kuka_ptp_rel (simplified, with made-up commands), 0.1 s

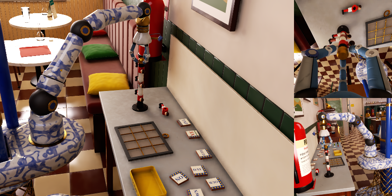R joints -29 37 -32 52 19 95 150, 587 130 281, 0 0 -100, -83 -56 0, 38, tips 0 -28 146, 22 13 145, -23 13 145. Torso joints 421. Base. Camera -140 -1165 841, 45 76 -46, 87 -49 4

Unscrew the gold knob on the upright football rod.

PTP_REL {A1 0.09, A2 0.17, A3 0.01, A4 -0.19, A5 0.03, A6 0.06, A7 0.06}
GRIP(44.7)
